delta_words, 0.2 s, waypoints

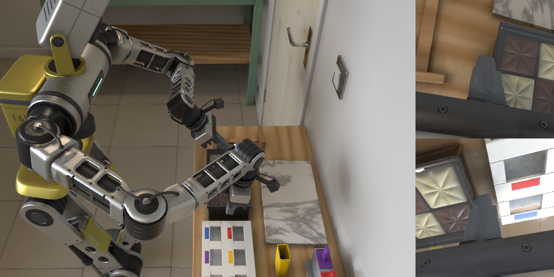R 62 940 733, -17 98 -1, 1 -1 -100, 0. L 56 940 979, 64 77 1, 1 0 -100, 0. Base. Camera 1811, 0 68 73, 100 0 0

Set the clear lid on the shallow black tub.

R down 2 away 2 tipaway 1 open 3 L near 1 tipaway 0 B500500500
